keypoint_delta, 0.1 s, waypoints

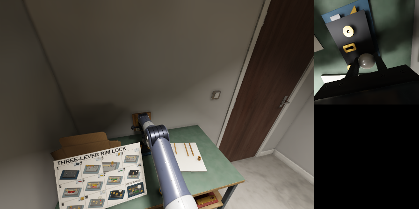R -99 709 697, 1 100 -1, -26 1 96, 44. Base. Camera 776, 0 47 88, 100 0 0

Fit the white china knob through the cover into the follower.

R500500500503501487496501512 B500500500
